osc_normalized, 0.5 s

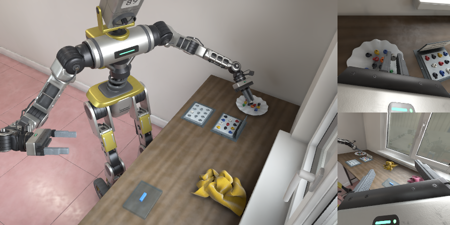R 355 -376 1095, 54 84 -7, 80 -48 36, 110. L 357 652 814, 79 -1 -62, -2 -100 -1, 16. Base. Camera 1053 -510 1821, -58 47 -67, 60 80 4

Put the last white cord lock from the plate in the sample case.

[0.000, 0.000, 0.000, 0.000, 0.000, 0.000, -1.00, -0.007, -0.044, 0.064, 0.007, -0.012, 0.029, 0.82, 0.000, 0.000, 0.000]
